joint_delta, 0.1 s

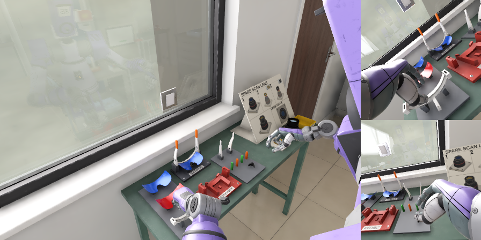R joints -21 38 44 110 90 -50 8, 348 -428 138, 38 61 -70, 90 -43 12, 16, tips 15 31 124, 23 62 125, 6 63 125, -10 41 66. L joints 45 24 -52 108 9 -67 40, 491 9 71, 20 -7 -98, -92 33 -21, 28, tips 15 -25 125, 23 -68 126, 6 -68 126, -10 -40 66. Torso joints 509. Base. Camera 137 398 759, 57 -64 -51, -77 -64 -6

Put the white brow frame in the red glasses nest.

R512410504439588506485501t500500500i500500500m500500500r500500500 L500500500499500500500501t500500500i500500500m500499499r500500499 B500500500
